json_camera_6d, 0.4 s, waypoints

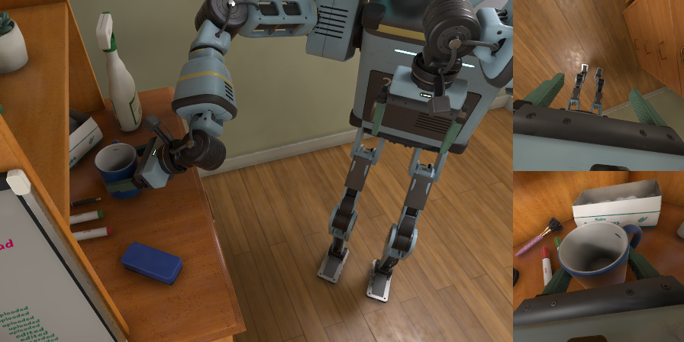R -292 -1 877, -91 19 38, 13 -74 67, 85. L 276 -63 730, 0 68 74, -91 -30 28, 110. Camera 706, -1 -68 -73
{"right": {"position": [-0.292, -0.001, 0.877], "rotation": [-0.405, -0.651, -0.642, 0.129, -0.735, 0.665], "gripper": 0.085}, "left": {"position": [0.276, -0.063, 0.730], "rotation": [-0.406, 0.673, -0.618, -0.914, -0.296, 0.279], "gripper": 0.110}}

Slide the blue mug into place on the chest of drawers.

{"right": {"position": [-0.239, -0.014, 0.891], "rotation": [-0.402, -0.652, -0.643, 0.129, -0.735, 0.665], "gripper": 0.067}, "left": {"position": [0.276, -0.063, 0.730], "rotation": [-0.406, 0.673, -0.618, -0.914, -0.296, 0.279], "gripper": 0.110}}
